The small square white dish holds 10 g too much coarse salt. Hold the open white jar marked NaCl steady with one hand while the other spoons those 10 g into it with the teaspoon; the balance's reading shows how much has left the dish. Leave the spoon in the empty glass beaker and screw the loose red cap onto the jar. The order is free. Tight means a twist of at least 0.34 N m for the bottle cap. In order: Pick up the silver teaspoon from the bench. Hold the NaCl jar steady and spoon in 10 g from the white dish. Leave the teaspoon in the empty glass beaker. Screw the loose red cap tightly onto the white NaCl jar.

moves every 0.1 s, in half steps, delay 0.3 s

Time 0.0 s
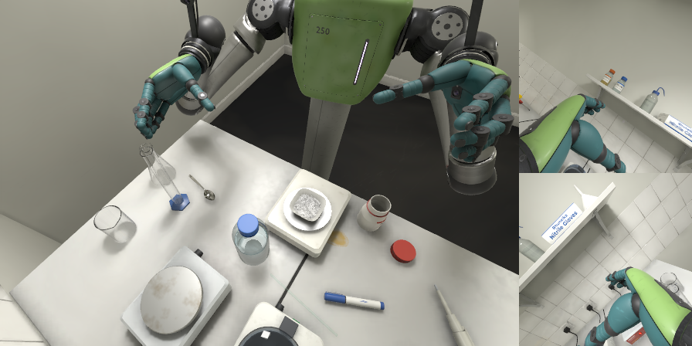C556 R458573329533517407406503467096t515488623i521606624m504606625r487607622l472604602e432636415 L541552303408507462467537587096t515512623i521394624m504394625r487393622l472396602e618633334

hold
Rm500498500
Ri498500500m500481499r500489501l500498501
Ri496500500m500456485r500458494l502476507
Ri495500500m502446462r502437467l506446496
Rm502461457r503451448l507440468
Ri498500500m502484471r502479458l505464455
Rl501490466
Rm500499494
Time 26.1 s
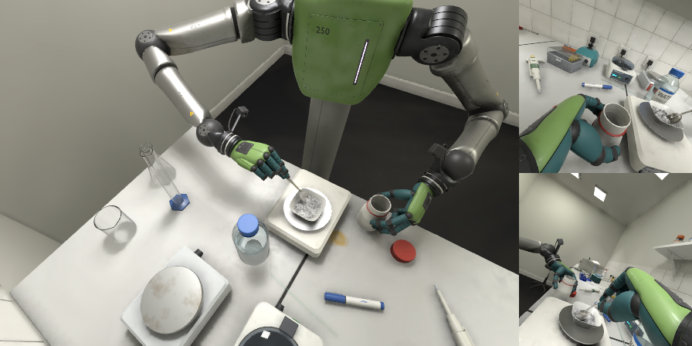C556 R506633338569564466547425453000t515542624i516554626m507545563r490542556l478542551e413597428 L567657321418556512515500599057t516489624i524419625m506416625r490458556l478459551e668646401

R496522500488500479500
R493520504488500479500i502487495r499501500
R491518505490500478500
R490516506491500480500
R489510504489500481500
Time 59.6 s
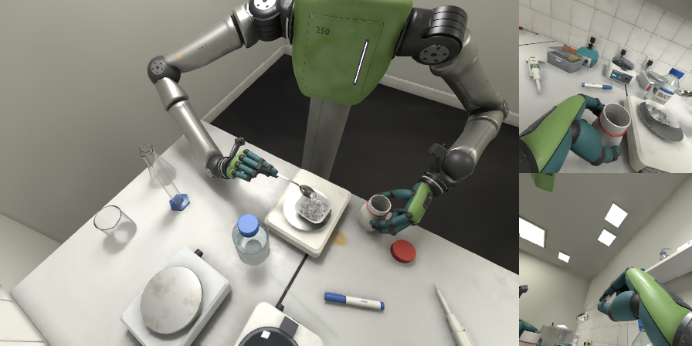C556 R499627337588497452489402486000t515541625i516553625m507545563r489543556l478542551e418611419 L567657321418556512515500599057t515489624i524419626m506416626r490457556l478458551e668646401

hold
hold
hold
hold
hold
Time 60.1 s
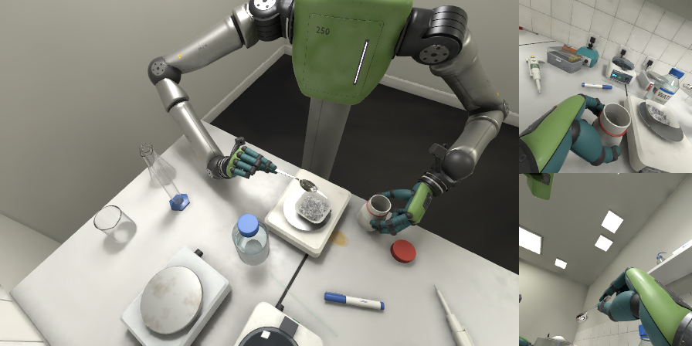C556 R498625337588492453485402489000t515541625i516553625m507545563r489543556l478542551e418611418 L567657321418556512515500599057t515489624i524419626m506416626r490457556l478458551e668646401

hold
hold
hold
R511498499499500498500t503512496
R523496496498498497500
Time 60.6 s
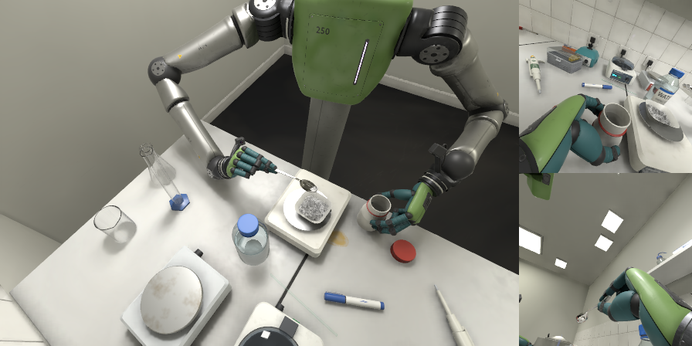C556 R498625337588492453485402489000t515541625i516553625m507545563r489543556l478542551e418611418 L567657321418556512515500599057t515489624i524419626m506416626r490457556l478458551e668646401

R538494495497494495500
R552492494497492495500
R562490493496492493500
R565490493496492493500e527516455
R564488492497492495500
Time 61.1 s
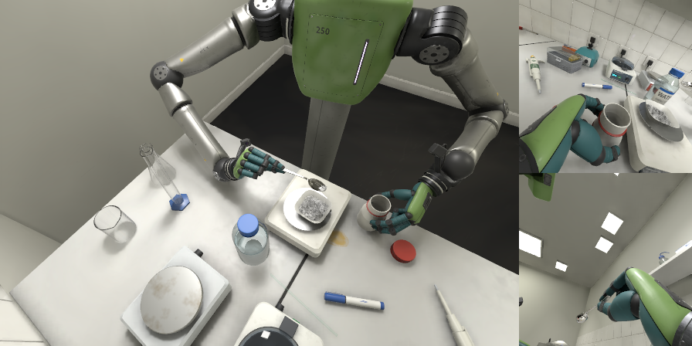C556 R505624337589489456482402490000t516541625i516553625m507545563r489543556l478542551e420613415 L567657321418556512515500599057t515489624i524419626m506416626r490457556l478458551e668646401

R561486491499492498500
R559486490498492501500
R556484489498492501500
R554486490501494502500e524500466
R552490491502494503500e521496468
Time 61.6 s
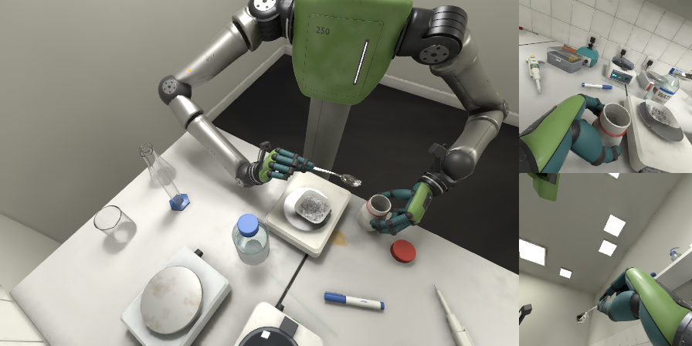C556 R522621335591484463479403490000t516541625i516553625m507545563r489543556l478542551e427618404 L567657321418556512515500599057t515489624i524419626m506416626r490457556l478458551e668646401

R545500491503494510500e516492475
R534512490504496516500e508486482
R523526492508496523500
R514536492510496531500
R509536492511496535500
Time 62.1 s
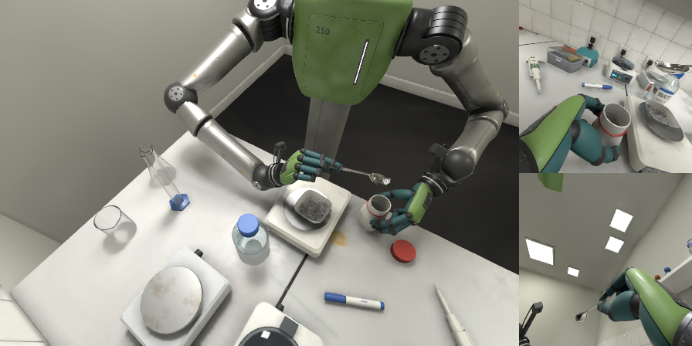C556 R536619332594489468485402488000t516541625i516553625m507545563r489543556l478542551e433618395 L567657321418556512515500599057t515489624i524419626m506416626r490457556l478458551e668646401

R511530491511496535500
R512514489511494535500
R512498489510494538500
R515484489510494538500
R519480489509492536500e506410478
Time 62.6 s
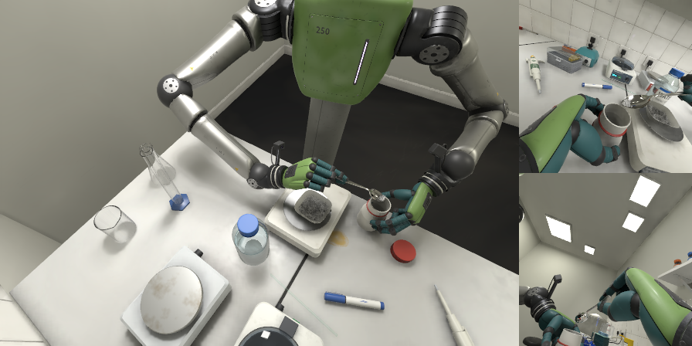C556 R540628330594520473514403479000t516541625i516553625m507545563r489543556l478542551e432610393 L567657321418556512515500599057t515489624i524419626m506416626r490457556l478458551e668646401

R524476489507492537500e517404472
R527474487507494537500e524402473
R530474488507494537500
R530476488507494537500
R528478489506494536500
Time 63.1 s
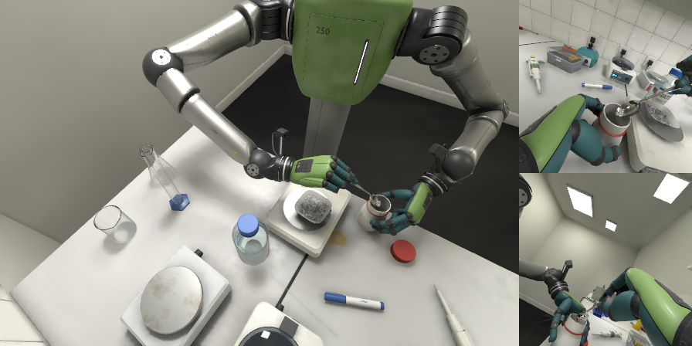C556 R545625327583553482548416473000t516541625i516553625m507545563r489543556l478542551e433588387 L567657321418556512515500599057t516489624i524419626m506416626r490457556l478458551e668646401

R525480491506494531500
R517486493504496523500
R511490496502498515500
R505490497501500506500
R502484499t501513496i502489496
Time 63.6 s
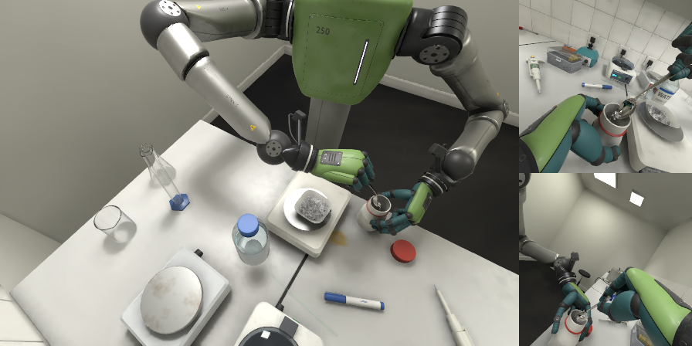C556 R552621325563577491573437472000t516541625i516553625m507545563r489543556l478542551e446561381 L567657321418556512515500599057t516489624i524419626m506416626r490457556l478458551e668646401

R491472500499502498500
R479466503499504494500
R452472509500510491500
R428484515499516489500
R408498520497520490500e417528569
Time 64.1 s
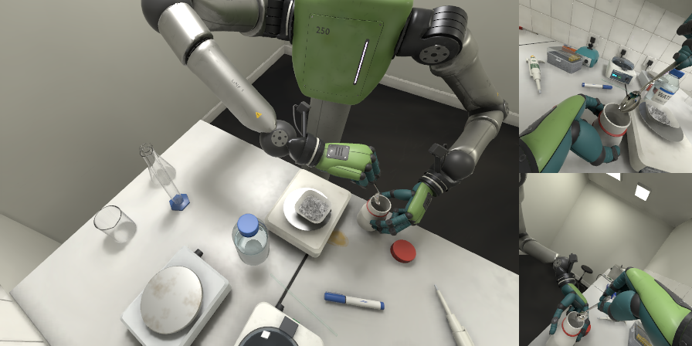C556 R551616325560579490575440471000t515542625i516554626m507545563r489543556l478542551e450553382 L567657321418556512515500599057t516489624i524419626m506416626r490457556l478458551e668646401

R400512522498522492500e418534578
R396522524498522492500e422540582
R396528526499520494500 Li500506499m499507498
R405530526499518494500
R413530526500518496500e449548581
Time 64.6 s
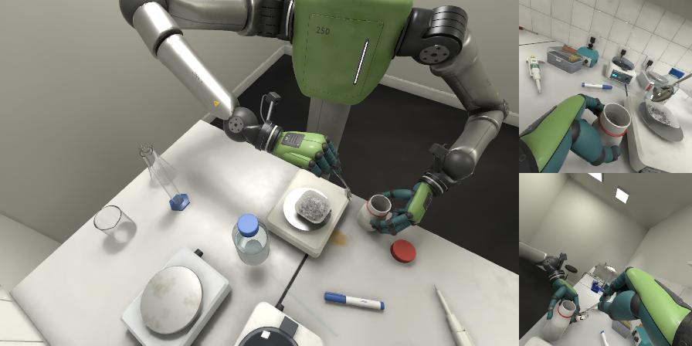C556 R529614329564574478563433461000t515542625i516554626m507545563r489543556l478542551e431558398 L567657321418556512515500599057t516489624i524419626m506416626r490457556l478458551e668646401

R436524520499514498500e464540563
R457514513499508498500
R480506505
hold
hold
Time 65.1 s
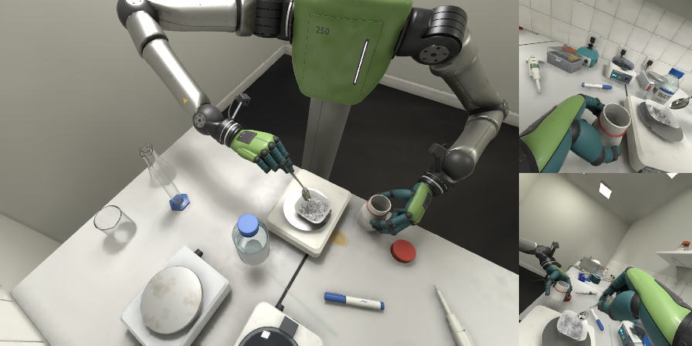C556 R507621335563570467553430453000t515542625i516554626m507545563r489543556l478542551e416570419 L567657321418556512515500599056t516489624i524419625m506416625r490457556l478458551e668646401

hold
R504508500502500503500
R509516500505502504500
R513524499506502506500
R513530499506502506500
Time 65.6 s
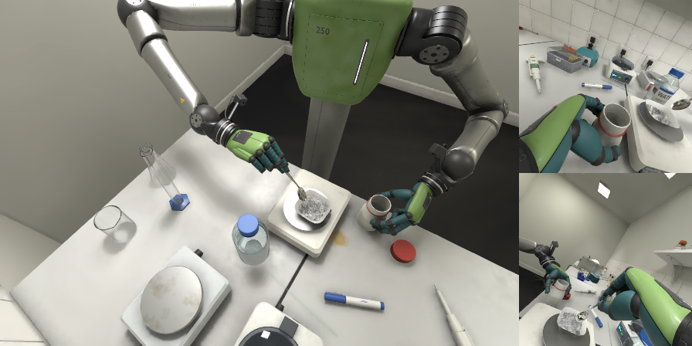C556 R505622335563570467553430452000t515542625i516554626m507545563r489543556l478542551e415571421 L567657321418556512515500599056t516489624i524419625m506416625r490457556l478458551e668646401

R510532497503500501500
R503528498497500495500t502511495
R499526498493500488500
R499522498490500483500
R496524497490500478500
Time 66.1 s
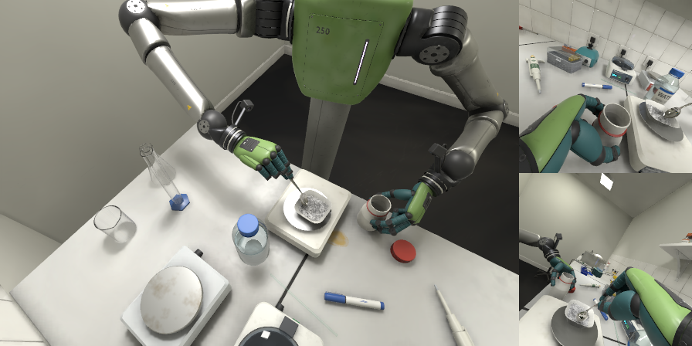C556 R508629334560573469555433449000t515542625i516554626m507545563r489543556l478542551e416573418 L567657321418556512515500599056t516489624i524419625m506417625r490457556l478458551e668646401

R495524498488500475500
R495524498486500476500
R496524500487500477500
R495522503488500479500
R493518504488500479500
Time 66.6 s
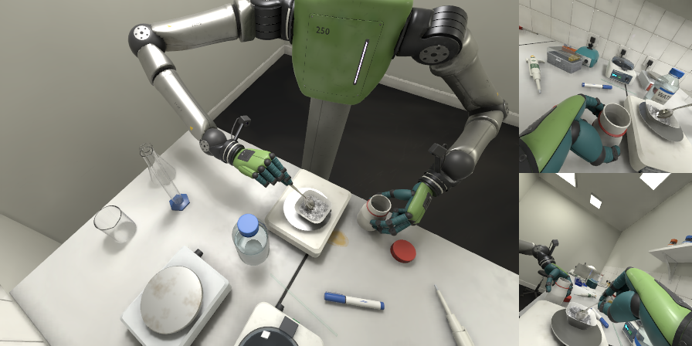C556 R508635334573558462541420456000t515542624i516554626m507545563r489543556l478542551e415588418 L567657321418556512515500599056t516489624i524419625m506417625r490457556l478458551e668646401

R491518505489500481500e507532492
R491518505489500481500 Lt499487499m501506499
R491514505492500482500
R490508506492500482500
R488496507489500481500
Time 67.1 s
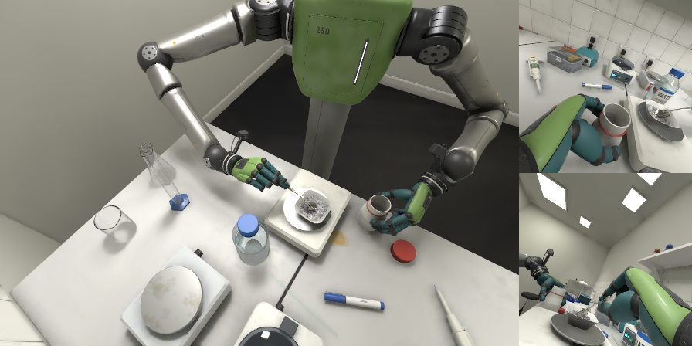C556 R506639334582538457524409466000t515542624i516554626m507545563r489543556l478542551e416600417 L567657321418556512515500599056t516489624i524419625m506417625r490457556l478458551e668646401

R486484508488498479500
R483474507488496479500t502511497i502487495
R483466507487496477500
R485464506488498475500
R489462504488498475500e505508493
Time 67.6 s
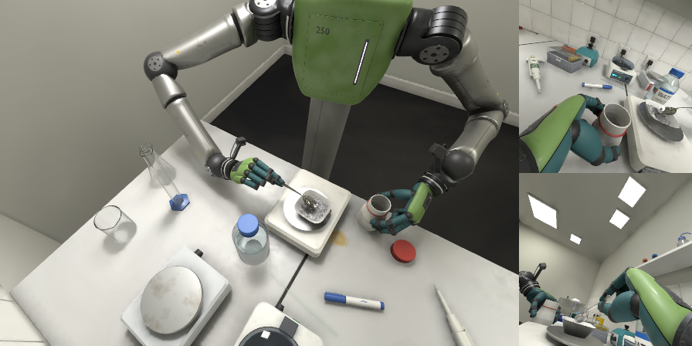C556 R502637336587518455507403475000t515542624i516554626m507545563r489543556l478542551e418607417 L567657321418556512515500599056t515489624i524419625m507416625r490457556l478458551e668646401

R492468502491498480500
R496478500493498488500
R498490501
hold
hold
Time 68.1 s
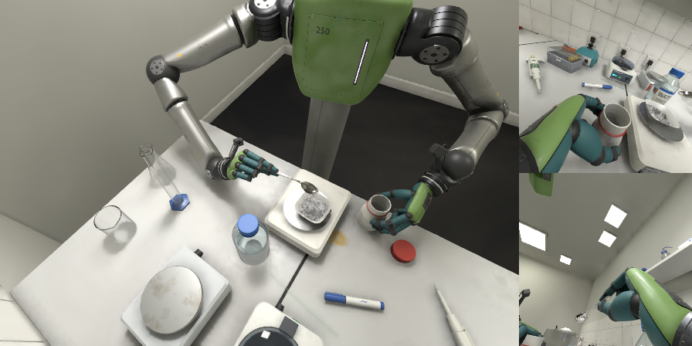C556 R499627337590496456488402485000t515541625i516554626m507545563r489543556l478542551e418609416 L567657321418556512515500599056t515489624i524419625m507416625r490457556l478458551e668646401

R497500499
hold
hold
R511496499499498498500
R523494496498498497500
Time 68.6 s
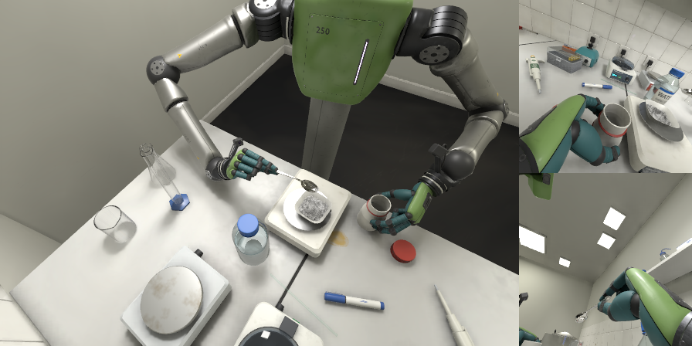C556 R499627337590495456487402486000t515541625i516554626m507545563r489543556l478542551e419610416 L567657321418556512515500599056t515489624i524419625m507416625r490457556l478458551e668646401

R540490494494496494500
R552486494493496492500
R560484492492496491500
R564484492492494491500e530518456
R564484492494494494500e530512456
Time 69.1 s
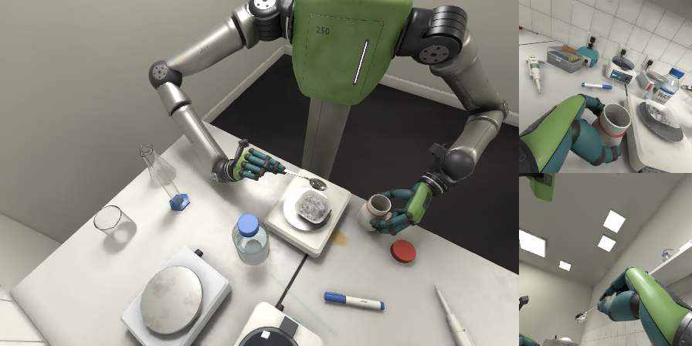C556 R505625337590491458484402488000t515541625i516554626m507545563r489543556l478542551e420611413 L567657321418556512515500599056t515489624i524419625m507416625r490457556l478458551e668646401

R561482491496494497500e527510462
R557484491497494499500e524508466
R557484491500494500500e525504467
R555484492501496502500e522502469 Lt501487499i499505500
R553486493502496503500e523500471
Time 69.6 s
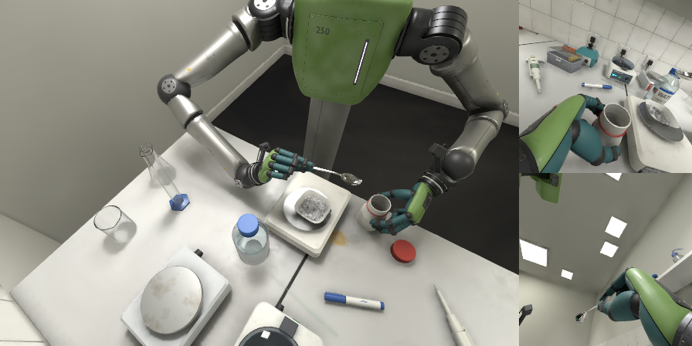C556 R522620334592483464479402493000t515541625i516554626m507545563r489543556l478542551e428616402 L567657321418556512515500599056t515489624i524419625m507416625r490457556l478458551e668646401

R543498492502494508500
R535512492503494514500
R523528492508496523500
R514538492509498529500
R509540492510496534500
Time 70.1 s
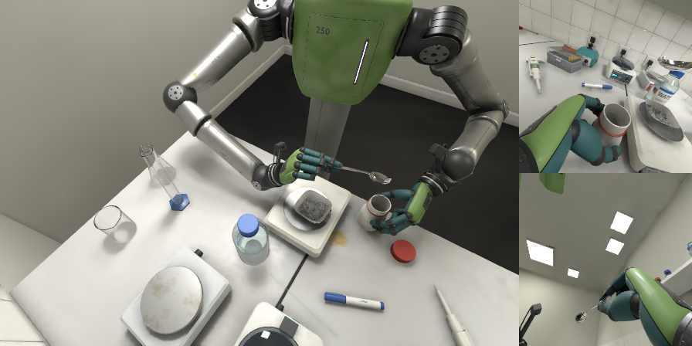C556 R535618332594488469484402490000t515541625i516554626m507545563r489543556l478542551e433616394 L567657321418556512515500599056t516489624i524419625m507416625r490457556l478458551e668646401

R509534492511496535500
R509520492511496535500e491446489
R511504491508494535500
R515490489509492536500
R517482490509494536500
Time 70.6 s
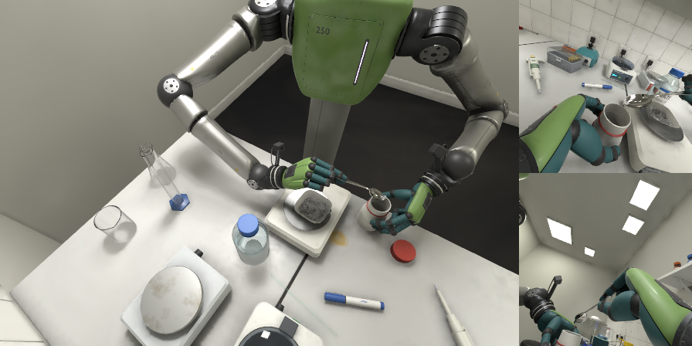C556 R539628330594518472513403481000t515541625i516554626m507545563r489543556l478542551e432609392 L567657321418556512515500599056t516489624i524419625m507416625r490457556l478458551e668646401

R522478490507494537500
R524476489508494539500
R528474489508494539500
R528474489507494537500
R528476489508494535500e555390476
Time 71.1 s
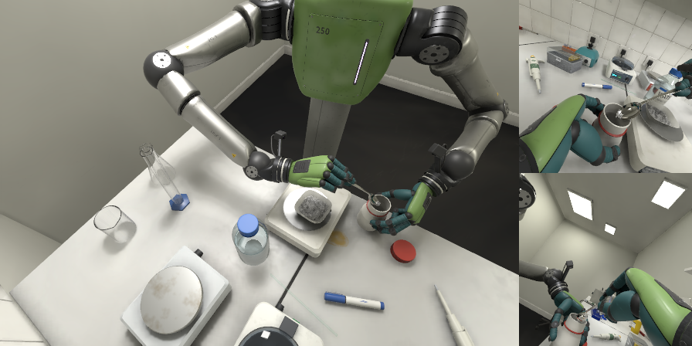C556 R544626328584550481546414476000t515541625i516554626m507545563r489543556l478542551e433590388 L567657321418556512515500599056t516489624i524419625m507416625r490457556l478458551e668646401

R526478490506494531500
R521484493503496526500
R513488495503498517500
R508490498502498508500
R503488498
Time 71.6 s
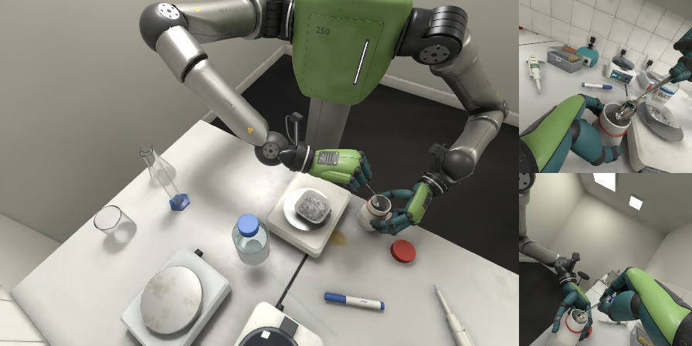C556 R551621326565576489572435474000t515541625i516554626m507545563r489543556l478542551e444563381 L567657321418556512515500599056t516489624i524419625m507416625r490457556l478458551e668646401

R501476497
R498464497498500497500
R499466498
R499476498
R500486500501500497500
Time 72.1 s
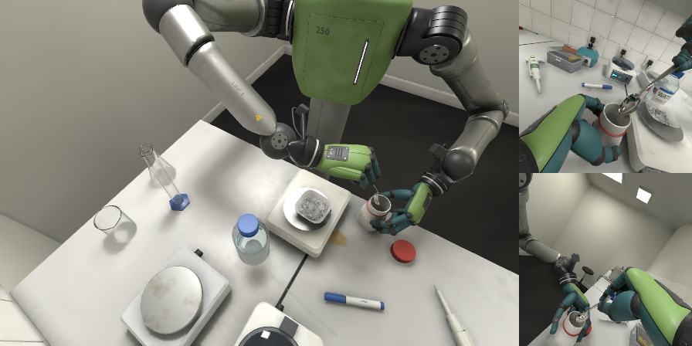C556 R552617325561579491575439474000t515541625i516554626m507545563r489543556l478542551e450553381 L567657321418556512515500599056t516489624i524419625m507416625r490457556l478458551e668646401

hold
hold
R502500499
R499500498
R491496496497502495500
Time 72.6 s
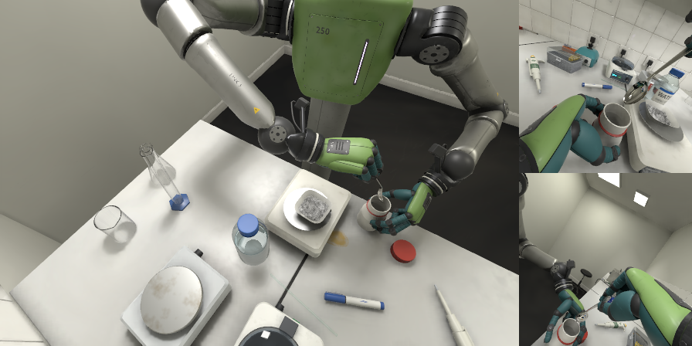C556 R552612325562578491574438474000t515541625i516554626m507545563r489543556l478542551e450551383 L567657321418556512515500599056t516489624i524419625m507416625r490457556l478458551e668646401

R479490491492504491500
R461482483489506481500
R444474474485506474500
R425466464482508471500e447550528
R411456460480508468500e452544529
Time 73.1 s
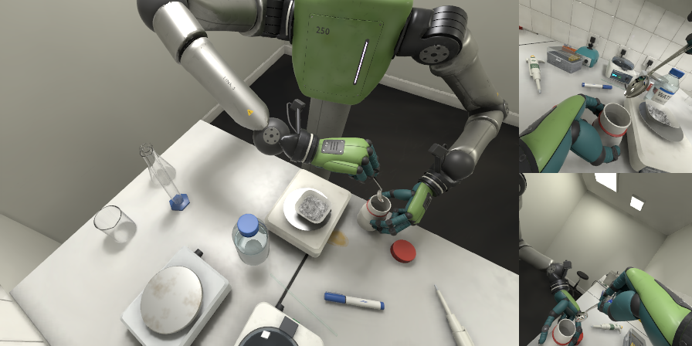C556 R549611323566574487570433476000t515541625i516554626m507545563r489543556l478542551e447554384 L567657321418556512515500599056t516489624i524419625m507416625r490457556l478458551e668646401

R404452460481504470500
R401452462483502473500
R399452467485502477500 L500498500
R397454475486500483500 L502498499
R394458483488500486500e480506522 L506496499
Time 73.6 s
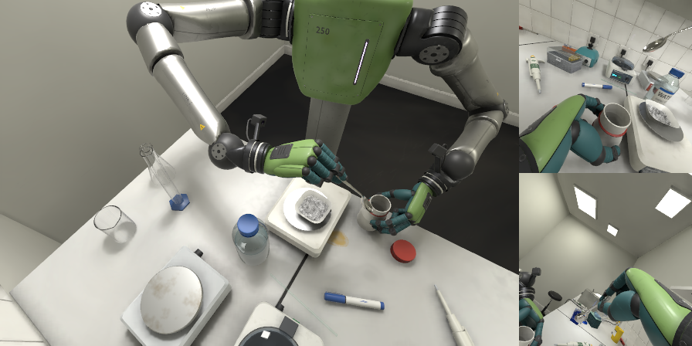C556 R527599313582550471548413485000t515541625i516554626m507545563r489543556l478542551e433566391 L567657321418556512515500599056t516489624i524419625m507416625r490457556l478458551e668646401

R390460488489502488500e481504524 L512494498
R387464495490504490500e479504528 L517494497
R386470502493504492500e478506531 L522498494
R386476509494506494500e477506536 L522500494
R384482514497510495500e475506541 L520500495
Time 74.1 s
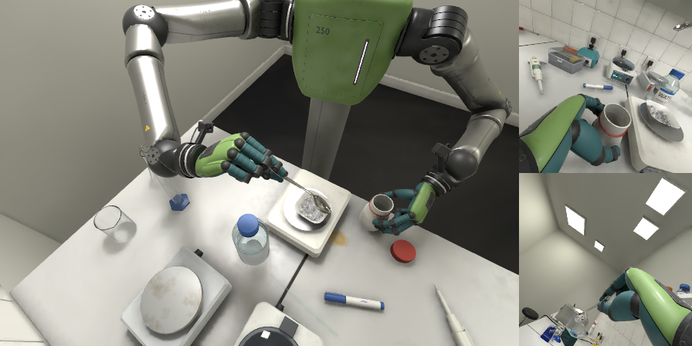C556 R498586307587534465534406496000t515541625i516554626m507545563r489543556l478542551e427569398 L568656321418556512515500599056t516489624i524419625m507416625r490457556l478458551e669645401

R385490521498514497500e474506547 L516502496
R384496526500516496500e472508552 L511506496
R387504531503518496500e470516558
R392510536503520498500e470526565 L500504500
R391518543505522497500e471524571
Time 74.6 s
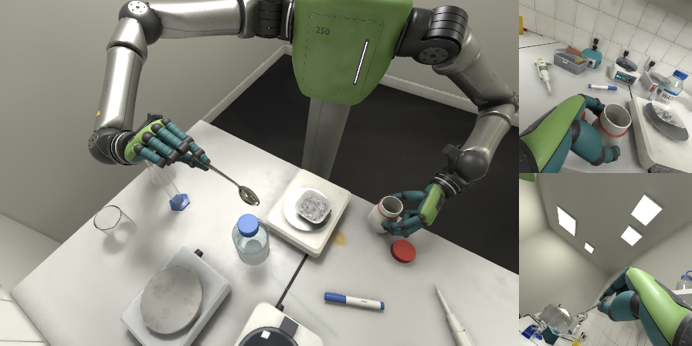C556 R467581311585528455530405497000t515541625i516554626m507545563r489543556l478542551e421571408 L574657320418556512515500599056t515489624i524419625m507416625r490457556l478458551e673640402

R394524548508524498500
R399528552511526499500
R403534556513526499500 Lt499487499m499506500
R406540557518528504500
R410540557522528506500
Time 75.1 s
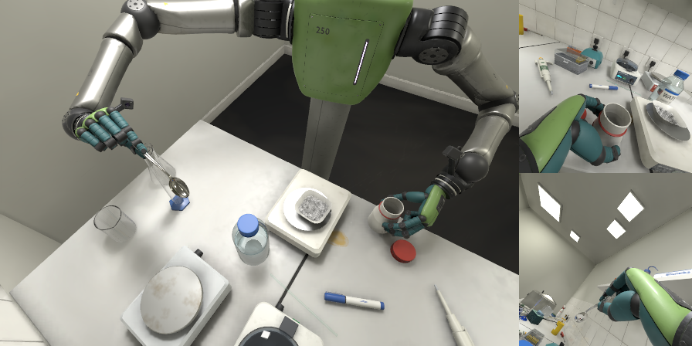C556 R437585321575529440526404486000t515541625i516554626m507545563r489543556l478542551e413576426 L574657319418556512515500599056t516489624i524419625m507416625r490457556l478458551e673640402

R416538551525530509500e498518582
R420540540532532512500e500518573
R422538525536532514500
R428536506537532516500 L500502500
R433538483538534515500
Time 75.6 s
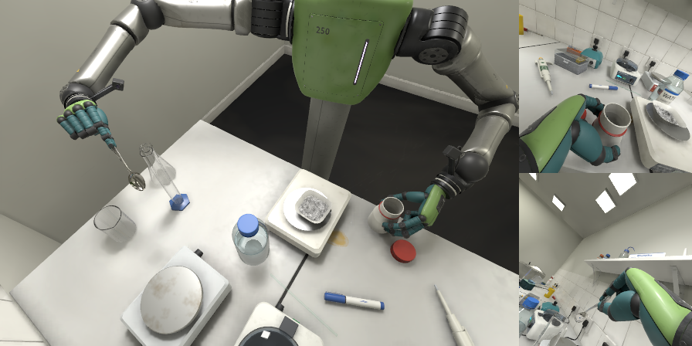C556 R412597336555545430523411460000t515541625i516554626m507545563r489543556l478542551e410581449 L574657320418556512515500599056t516489624i524419625m506416626r490457556l478458551e673640402

R440538463538532515500e499486478
R454536450533528514500e499488462
R464534449527524512500e500484454
R477526458521518509500
R488516470513512507500
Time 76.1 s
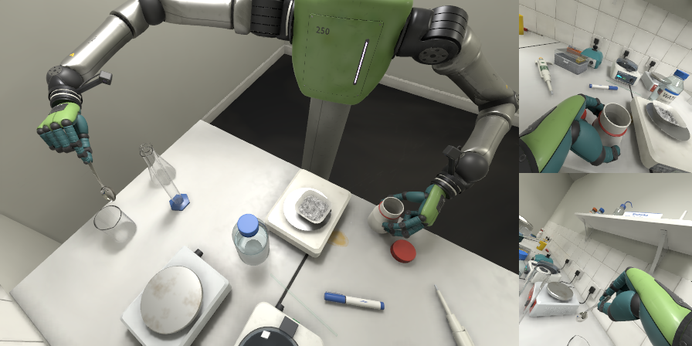C556 R393608333528574439517434427000t515541625i516554626m507545563r489543556l478542551e411580454 L574657320418556512515500599056t516489624i524419625m506416626r490457556l478458551e673640402

R496508484
hold
R499500498500500500500
R502500499
L500500500
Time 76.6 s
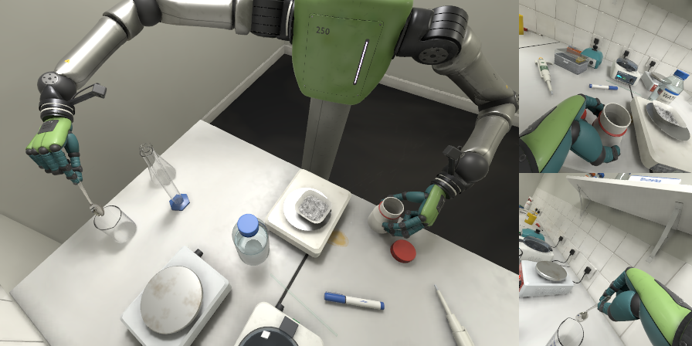C556 R388614325516583447511445417000t515541625i516554626m507545563r489543556l478542551e411576445 L574657320418556512515500599056t516489624i524419625m506416626r490457556l478458551e673640402

hold
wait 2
R500506500 Lt499489499m500505499
R497514499 L500502500t499496500i500502500m500502500
R496526497502500499500 Lt500501500i500499500m500499500
R498536497 L502500499t500501500i500499500m500499500
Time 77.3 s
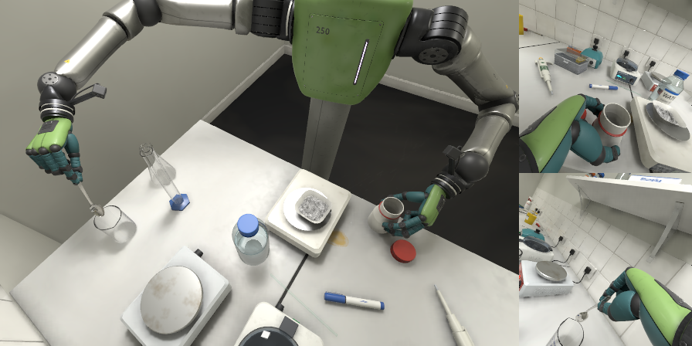C556 R388614325516583447511445417000t515541625i516554626m507545563r489543556l478542551e411576444 L574657320418556512515500599056t516489624i524419625m506416626r490457556l478458551e673640402

R499548498 L508496498t500502500i500498500m500498500
R499552498 L515492498t500502500i500498500m500498500
R501556497 L524484498t500504500i500495500m500496500
R501556497 L534478495t500509500i500490500m500491500r500500503l500500503
R501552497 L536476491497504495500t499509500i500490500r500501504l501502505
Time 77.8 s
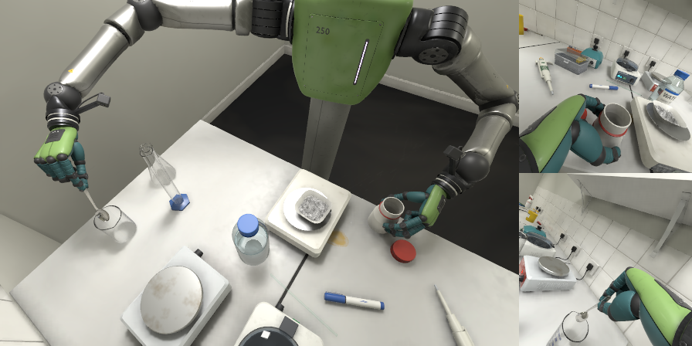C556 R387622325517584448511446417000t515541625i516554626m507545563r489543556l478542551e411579443 L575657319418556512515500599060t516491624i524417626m506414626r490457556l478458551e673639402

R503546496 L533478486493510488500r500502507l501503506
R503540496 L523486480489518481500r500501504l501501503
R501532497 L511494475485524474500r500500503l500500502
R501522497 L500500472480528468500r500500502l500500502
R501516497 L493506472478530464500t500499500r500500502
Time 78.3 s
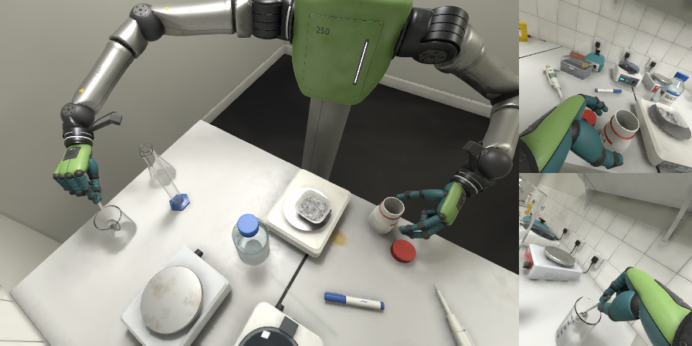C556 R387636324517584448511446417000t515541625i516554626m507545563r489543556l478542551e410585440 L583652317421560513518502598081t515501624i524406626m506405626r490458561l478460556e678632402

R499514498 L492508473478532464500
R499512498 L492508473478532464500r500501501
R502508499 L492508473477532463500l501501501
L492508473477532463500r500501501
L490508474478532464500
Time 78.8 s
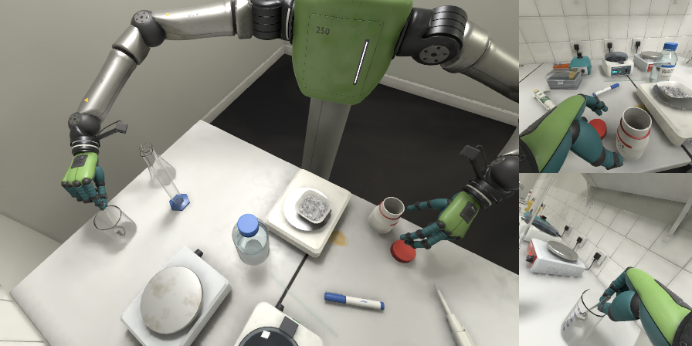C556 R388642323517584448511446417000t515541625i516554626m507545563r489543556l478542551e411588438 L584653310447583518545510589081t515501624i524405626m506405626r490459565l478460559e681619383

R500500500 L490508474478532464500
L492508477480530468500
L492508482483524473500
L493506488487516480500
L495502491492510486500
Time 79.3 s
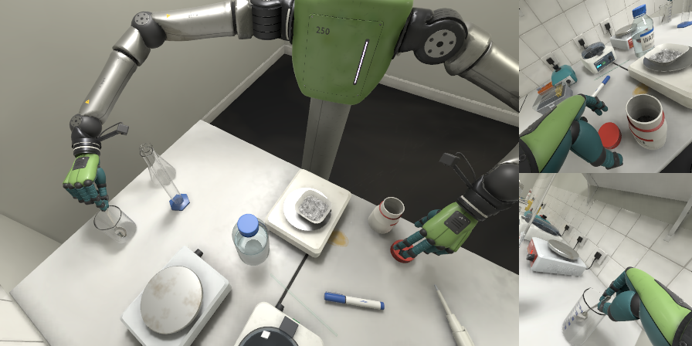C556 R388643323517584448511446417000t515541625i516554626m507545563r489543556l478542551e411589437 L583656303483598510572506569081t515501624i524405626m506405626r490460566l479461560e675619367

L498500497496506493500
L501500497
hold
hold
Rt502509497i502491496 Lt500498500i500502500m500502500
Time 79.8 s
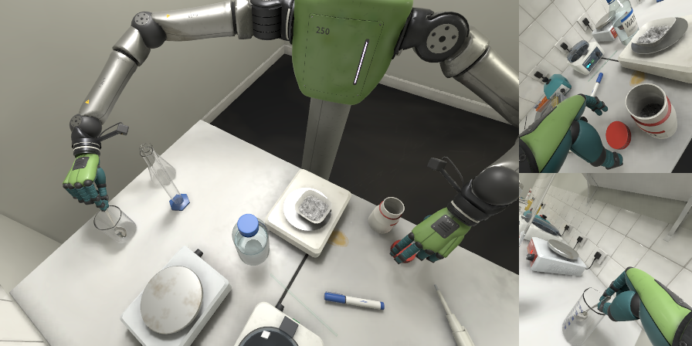C556 R388643323517584448511446417000t515541625i516554626m507545563r489543556l478542551e411589437 L583657299501600501582499557081t515501624i524405626m506405626r490460566l479461560e669623361

Rt501503499i501497499 Lt500495500i500504500m500504500
Rt500499500i500501500 Li500504500
Rt500498500 Lt500499500i500501500m500500499
Rt500498500i499501500 Lt500494500i500503500m500503499r500500499l500499499
Rt500498500i499502500 Lt500499500i500501500m500501500r500500501
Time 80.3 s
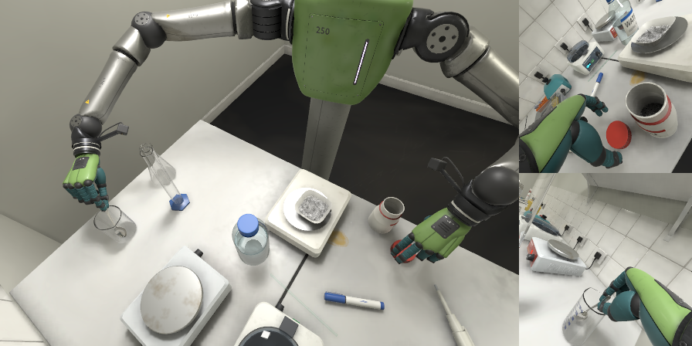C556 R388643323517583448511446417000t515541625i517555626m507545563r489543556l478542551e411589437 L583657299500600500582499557075t515498625i524408626m506408626r490460566l479461560e669623362

Rt500494500i499506500m500500502r500499501l500499501 Lt500494500i500503500m500503500r500500499
Rt500489500i499511500m500499505r500500503l500500503 Lt500502500i500499500m500501500r500500501l500500501
Rt500487500i499513500m500499504r500499504l500499504 Li500499500
Rt500487500m500498505l501498506 Li500499500
Rt500488500m500498504r501497504
